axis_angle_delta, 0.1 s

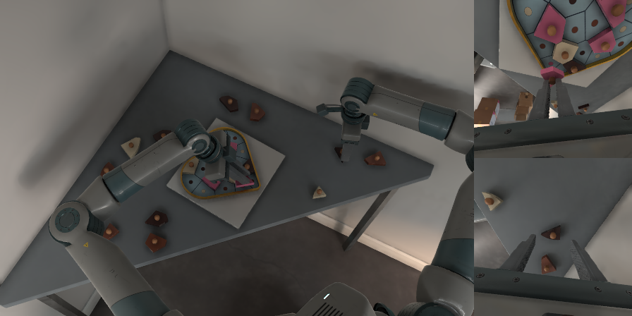R 628 -269 60, -4 -10 -99, 94 -34 0, 74. L 570 46 78, -10 -50 -86, 98 -20 0, 13. Base. Camera 7 197 1374, 43 -10 -90, -17 -98 2

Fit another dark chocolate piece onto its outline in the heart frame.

right position: 0.0 0.0 -0.4; rotation: 0.80 -0.60 0.03 0.2
left position: 0.0 0.0 -0.3; gripper: 0.9
base: 0.0 0.0 0.0
